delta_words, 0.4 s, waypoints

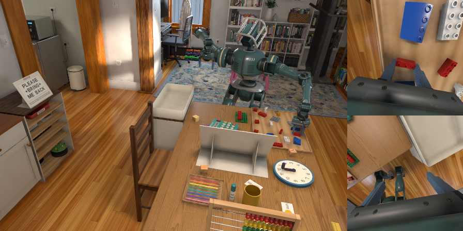R 288 714 2110, 0 100 0, -85 0 53, 110. L 903 1003 1533, 1 100 0, -91 0 42, 46. Base. Camera 1768, 1 49 87, 100 -1 0

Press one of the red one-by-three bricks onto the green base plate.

L up 10 ccw 1 close 11 B500500500
